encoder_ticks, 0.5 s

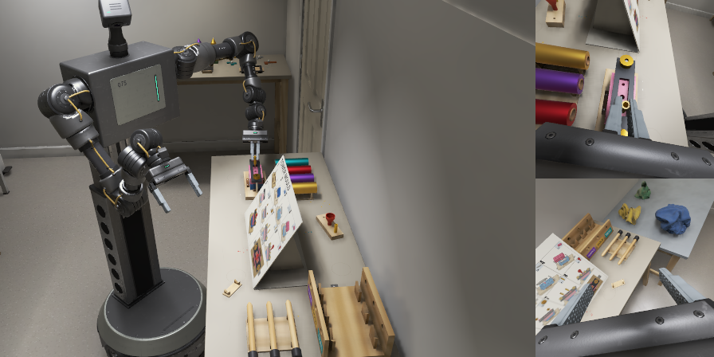R joints 26 -10 2 131 -34 -112 -150, 556 -200 1197, 73 -6 -68, -8 -100 0, 106. L joints 65 94 -123 120 -2 7 -133, 311 414 987, 44 -55 -71, -78 -62 0, 10. Torso joints 911. Base. Camera 1453 -922 1968, -53 66 -53, 78 63 0
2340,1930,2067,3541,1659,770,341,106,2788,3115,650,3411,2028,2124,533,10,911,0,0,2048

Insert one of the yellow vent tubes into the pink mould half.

2340,1931,2067,3541,1658,770,341,106,2756,3073,620,3371,2099,2136,526,0,911,0,0,2048
